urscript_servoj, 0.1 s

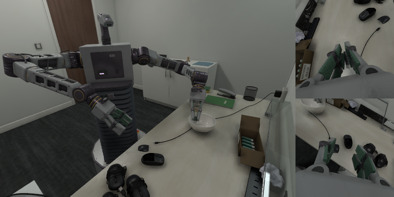R joints 100 29 -110 101 -92 21 10, 601 113 155, 32 72 -62, 91 -41 -1, 60. L joints -32 65 34 115 -97 54 -18, 541 483 122, 64 -29 -71, -41 -91 0, 13. Torso joints 247. Camera 1167 181 544, -90 8 -42, 11 99 -4
servoj([1.7383, 0.5118, -1.9273, 1.7653, -1.6127, 0.3731, 0.1718]) # right
rq_move(118) # right
servoj([-0.5659, 1.1311, 0.5951, 2.0026, -1.6942, 0.9482, -0.3207]) # left
rq_move(226) # left
set_torso([0.247])

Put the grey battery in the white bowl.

servoj([1.7386, 0.5112, -1.9276, 1.7650, -1.6140, 0.3736, 0.1735]) # right
servoj([-0.6168, 1.0627, 0.6610, 2.0579, -1.8505, 0.9528, -0.1477]) # left
rq_move(240) # left
